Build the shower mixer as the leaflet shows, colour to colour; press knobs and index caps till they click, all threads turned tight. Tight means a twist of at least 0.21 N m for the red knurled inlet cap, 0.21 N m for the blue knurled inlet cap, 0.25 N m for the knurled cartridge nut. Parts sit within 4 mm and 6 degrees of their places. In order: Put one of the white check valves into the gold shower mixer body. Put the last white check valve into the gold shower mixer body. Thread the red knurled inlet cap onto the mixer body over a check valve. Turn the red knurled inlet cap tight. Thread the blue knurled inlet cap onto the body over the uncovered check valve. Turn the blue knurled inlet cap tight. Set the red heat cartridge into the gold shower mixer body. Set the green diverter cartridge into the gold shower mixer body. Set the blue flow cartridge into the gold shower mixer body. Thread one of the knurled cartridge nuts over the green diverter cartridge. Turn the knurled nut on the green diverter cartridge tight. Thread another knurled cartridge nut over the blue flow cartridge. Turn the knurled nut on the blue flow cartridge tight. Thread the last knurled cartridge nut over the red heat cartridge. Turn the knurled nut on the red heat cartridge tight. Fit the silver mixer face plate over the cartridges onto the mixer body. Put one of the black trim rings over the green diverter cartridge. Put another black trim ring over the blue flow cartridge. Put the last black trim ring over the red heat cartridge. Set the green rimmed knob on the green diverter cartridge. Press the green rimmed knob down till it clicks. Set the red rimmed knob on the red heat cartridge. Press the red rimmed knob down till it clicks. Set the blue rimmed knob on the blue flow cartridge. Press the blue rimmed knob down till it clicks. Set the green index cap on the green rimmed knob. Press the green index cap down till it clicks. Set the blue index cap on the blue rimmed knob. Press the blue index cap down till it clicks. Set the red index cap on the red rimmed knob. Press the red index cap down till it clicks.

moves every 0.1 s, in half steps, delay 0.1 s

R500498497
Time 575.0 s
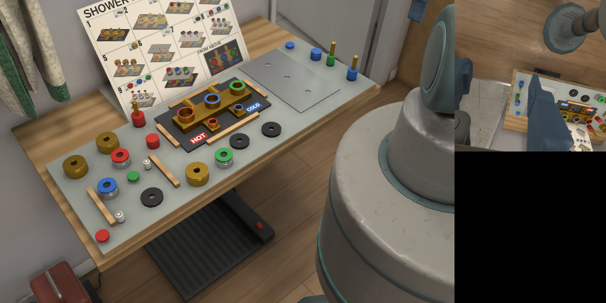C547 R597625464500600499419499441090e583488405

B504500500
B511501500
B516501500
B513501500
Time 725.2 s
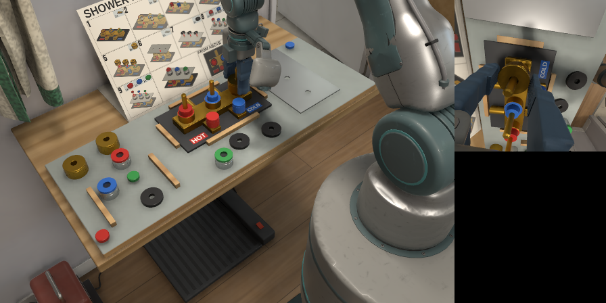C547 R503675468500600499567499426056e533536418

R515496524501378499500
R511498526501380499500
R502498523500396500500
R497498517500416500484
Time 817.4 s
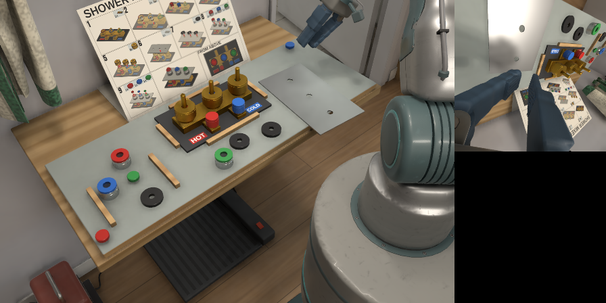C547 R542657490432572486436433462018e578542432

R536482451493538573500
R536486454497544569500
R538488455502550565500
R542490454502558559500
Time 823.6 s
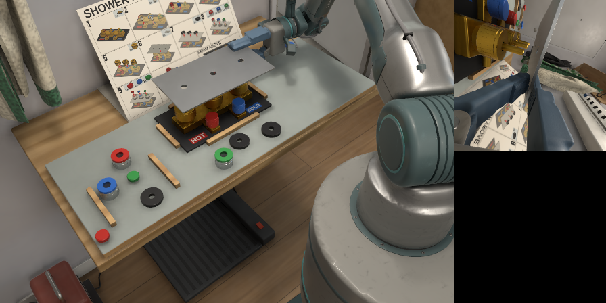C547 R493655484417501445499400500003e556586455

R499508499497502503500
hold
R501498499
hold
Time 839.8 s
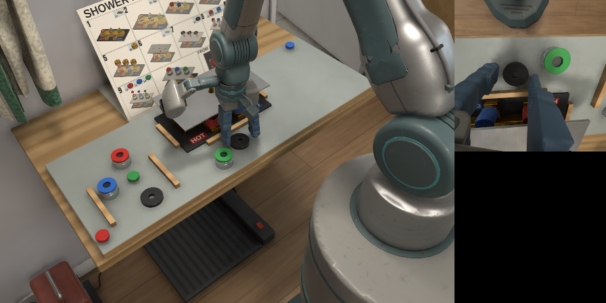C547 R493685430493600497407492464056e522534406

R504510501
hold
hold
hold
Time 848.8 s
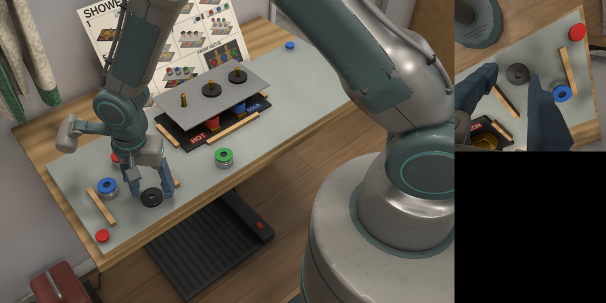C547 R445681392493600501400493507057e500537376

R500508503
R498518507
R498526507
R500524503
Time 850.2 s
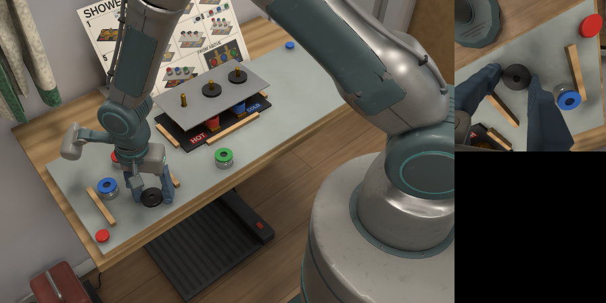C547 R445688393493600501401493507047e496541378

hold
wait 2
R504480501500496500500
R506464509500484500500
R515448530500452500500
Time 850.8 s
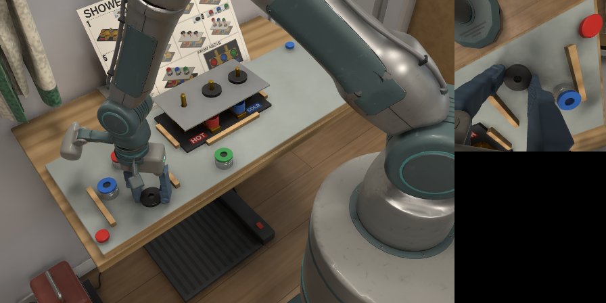C547 R445687393493600501400493506046e497540378

R526442553500420500500
R534442567499400499500
R540446570499394499500
R544450574499390499500
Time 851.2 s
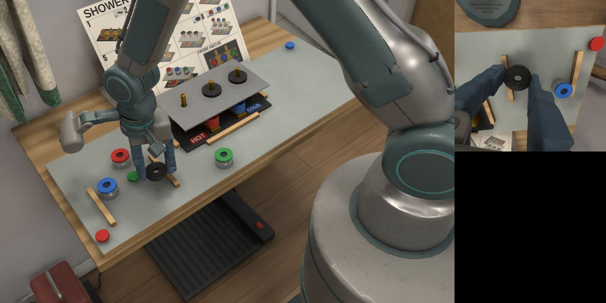C547 R449676402493600497409492459046e505534383

R548450579500386500500
R551448584500386500500
R554448587501386499500
R553448593500386497500
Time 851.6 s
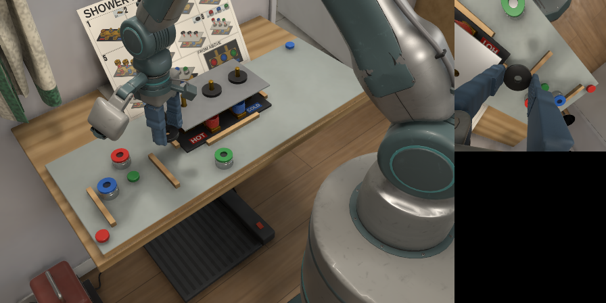C547 R459665420497600491475491404046e516529392

R553452596500388497500
R548464590501400499500
R542482579501414499500
R526500550503444497500
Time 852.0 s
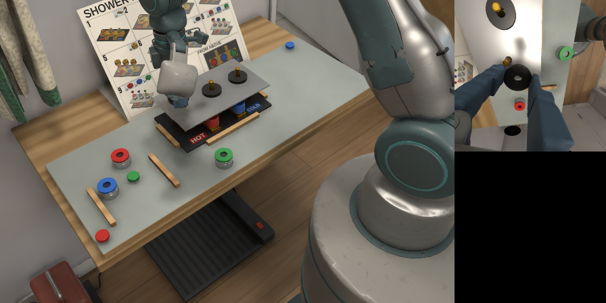C547 R469657439503600491546490412046e521530398

R511514523503474497500
R503514503
R501508499
hold
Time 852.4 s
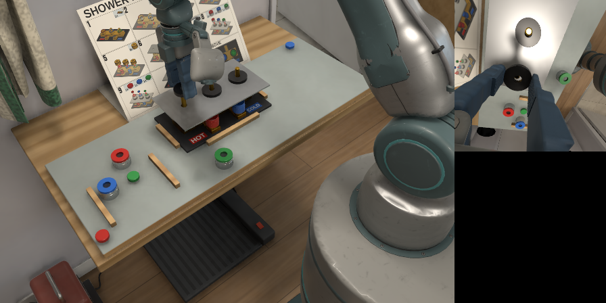C547 R471659443506600493562490422046e520531400

hold
hold
R499502499
R494506500
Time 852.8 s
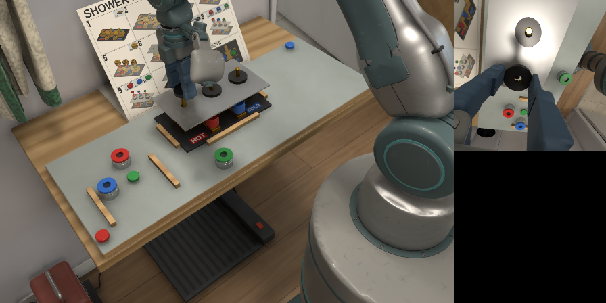C547 R471659443506600493561490422046e520531400

R496510499
R499510499
R501514499
R501518499
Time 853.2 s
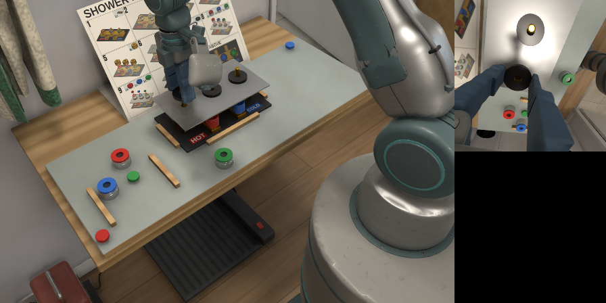C547 R470662443506600493561490422046e518533401

R501528499
R501534499
R503528500
R503516500
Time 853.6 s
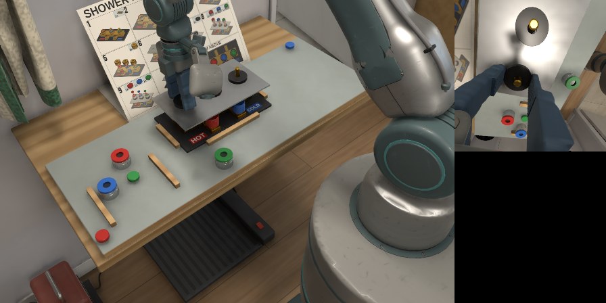C547 R470669443506600493561490422046e516536404

hold
hold
hold
R501500499500500500511
hold
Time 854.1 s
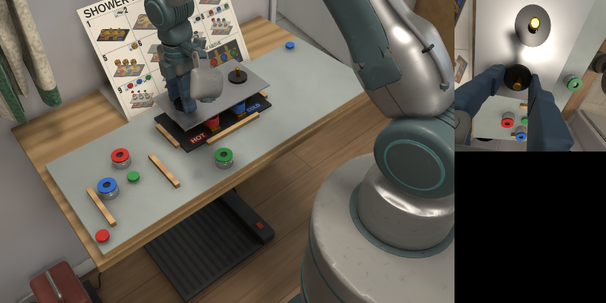C547 R470669444506600493561491422046e515537404

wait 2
R501498499
R503498497
R504498496
hold
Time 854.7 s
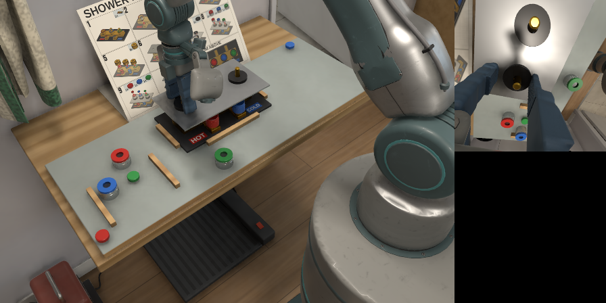C547 R470670443506600493561491422057e515536404

hold
hold
R503482500
R503464497500502500500
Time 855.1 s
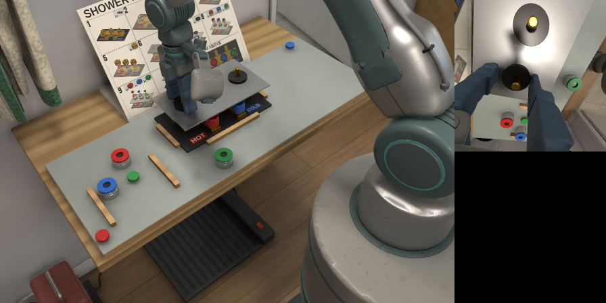C547 R470669443506600493561491422057e515536404

R507444487501514501500
R513440473501532501492
R524462450503564503500
R531494428504592501500
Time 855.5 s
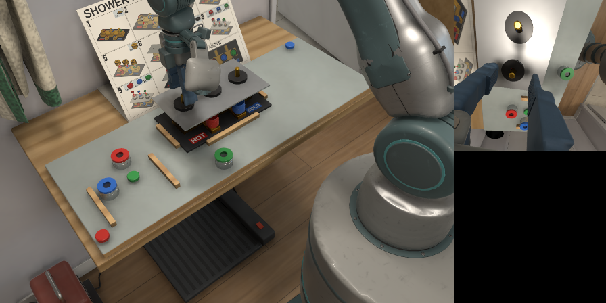C547 R472659440504600493549492413057e520530399

R535524421504608501500
R535536424504612501500
R535544430506612500500
R535544433504610499500
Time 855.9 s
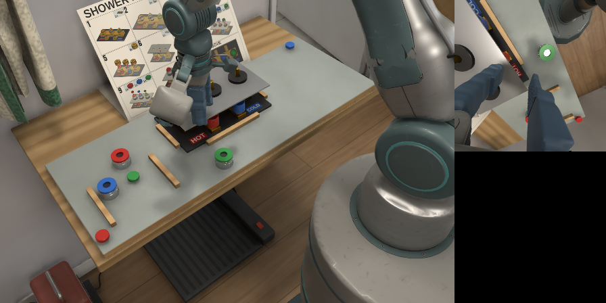C547 R479665425500600496476496403049e524525392

R535546441504598499500
R532546455501582499500
R520538472501552499500
R509526489500524500500
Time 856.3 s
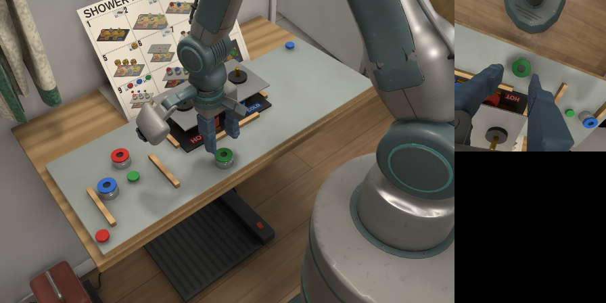C547 R486675414500600500421500439049e520526390

R503514497
R504506499
hold
hold
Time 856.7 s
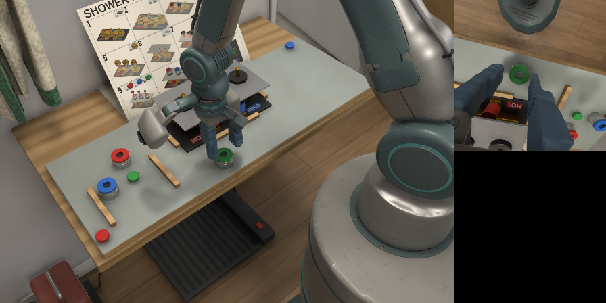C547 R486678413500600500419500441049e519527390

hold
R500512500
R500526500
R500534500
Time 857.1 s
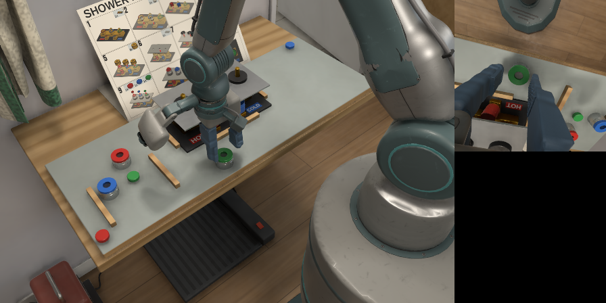C547 R486680413500600500419500441049e517529392

R503532500
R506524500
R507514502
hold
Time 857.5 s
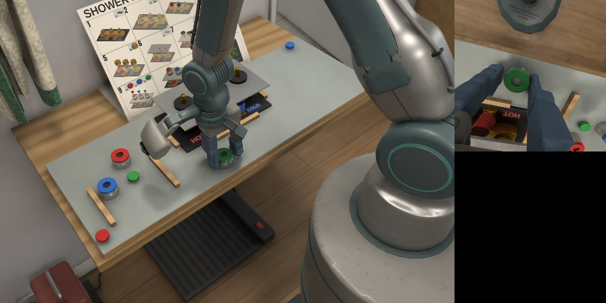C547 R486685413500600500419500441049e514532394

hold
hold
R503498500500500500481
hold
hold
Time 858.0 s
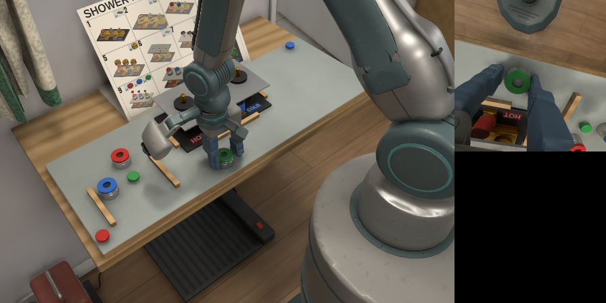C547 R486686414500600500419500441048e514532395

hold
hold
hold
R503480500
R503460506500506500500
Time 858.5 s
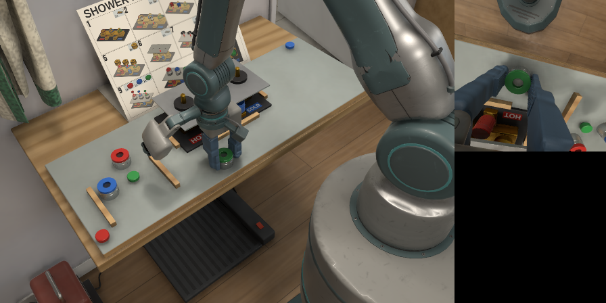C547 R486686414500600500419500441041e514532395

R504436530500522500500
R506422558500540500500
R510424585500558500500
R512438602501570499500
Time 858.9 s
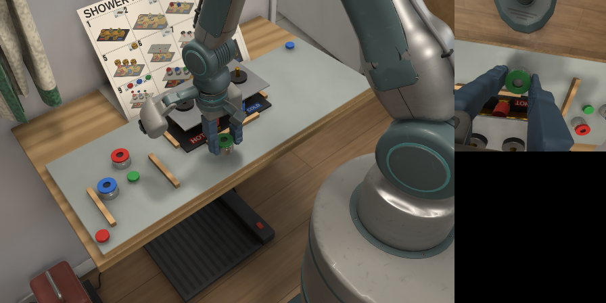C547 R487673422500600499409500458041e524525393

R515452611501574499500
R516458615503576500500
R519460615503576500500
R522460612503578500500
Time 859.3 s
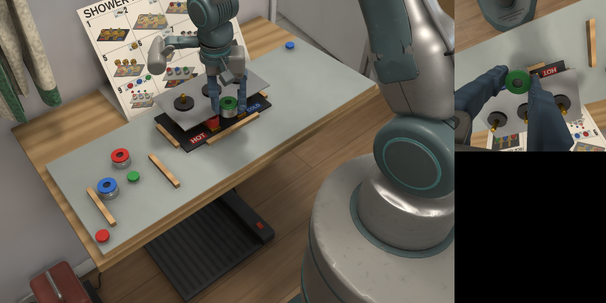C547 R489663444500600499401500510041e530526400

R523460611503578500500
R523460611503576500500
R522466604501570499500
R521478588501562499500
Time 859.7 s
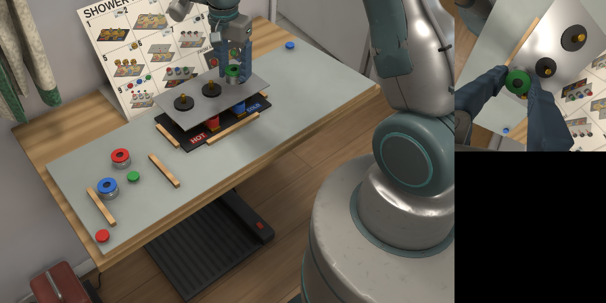C547 R493657464500600500417500555041e533528407

R515496558503542500500
R508508526503520500500
R501510504
hold
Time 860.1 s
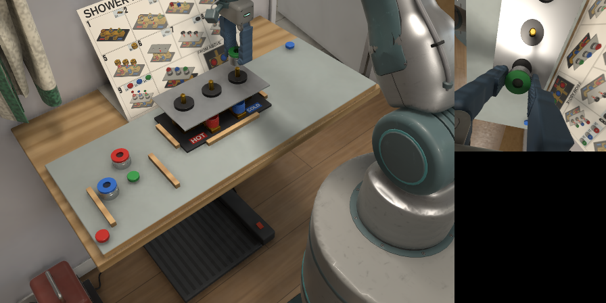C547 R496656478501600500438500579041e534532413

R500500497500500500500
R501500499
hold
hold
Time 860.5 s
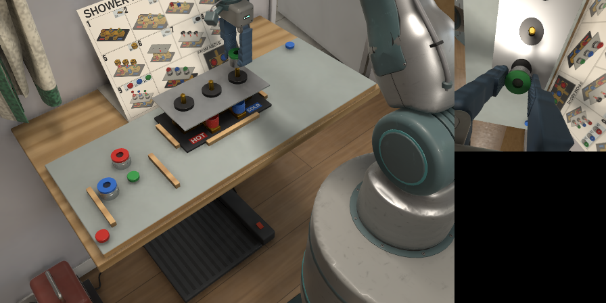C547 R496656478501600500439500579041e534532414

R500496497
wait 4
R497498497
hold
R500496497
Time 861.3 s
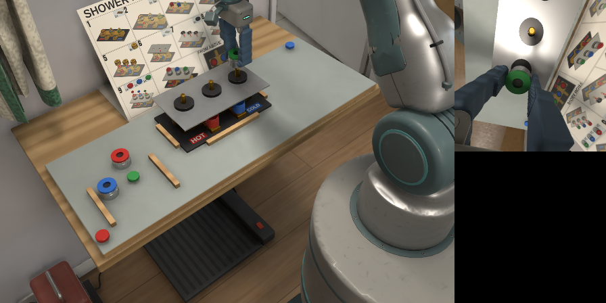C547 R495656478501600500438500579041e534533414

hold
hold
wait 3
R501504496
R503512497
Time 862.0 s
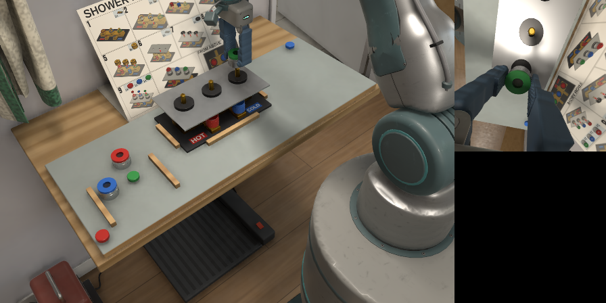C547 R495656478501600500438500579041e534532414

R503516497
R503518497
R501522496
R500526497
